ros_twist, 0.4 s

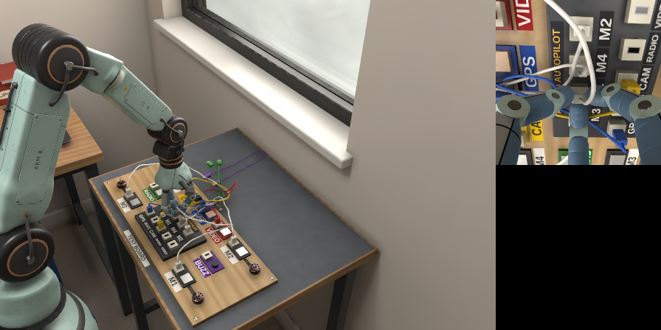R 362 -48 70, -4 -4 -100, -65 76 0, 9, tips 0 -13 147, 13 9 146, -7 5 147. Base. Camera -279 -744 934, 64 46 -61, 58 -81 0

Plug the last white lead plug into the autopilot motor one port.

twist: {linear: {x: 0.004, y: 0.013, z: 0.000}, angular: {x: -0.04, y: 0.16, z: 0.17}}
gripper: {position: 0.000}
thumb: {thumb_x: 0.000, thumb_y: 0.000, thumb_z: 0.000}
index: {index_x: 0.000, index_y: 0.000, index_z: 0.000}
middle: {middle_x: 0.000, middle_y: 0.000, middle_z: 0.000}
cmd_vel: {linear: {x: 0.000, y: 0.000}, angular: {z: 0.000}}
